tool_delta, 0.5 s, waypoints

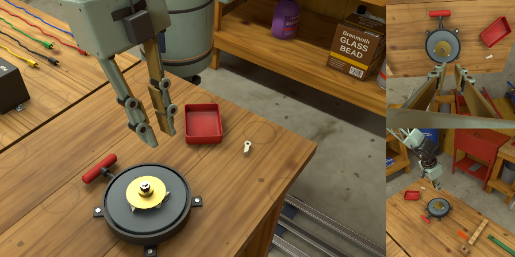R -65 441 451, 21 97 -15, 75 -6 66, 26. Camera 660, 0 70 71, 100 1 0

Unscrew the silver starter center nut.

R531456569506529492500
